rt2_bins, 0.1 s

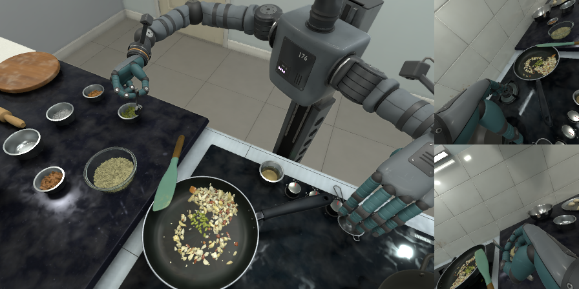R 564 -126 178, 9 92 -38, 98 -2 18, 0, tips 18 36 106, 19 53 109, 6 44 63, -10 43 57, -22 42 52. L 350 385 246, 0 0 -100, -100 0 0, 96, tips 15 12 123, 21 -106 124, 4 -106 125, -13 -107 122, -28 -104 102. Camera 676 376 628, -36 -47 -80, -82 57 3

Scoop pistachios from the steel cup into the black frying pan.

0 128 115 121 129 128 126 254 128 128 128 128 128 128 128 128 128 128 128 128 128 128 128 128 128 128 128 128 128 0 128 128 128 128 128 128 128 128 128 128 128 128 128 128 128
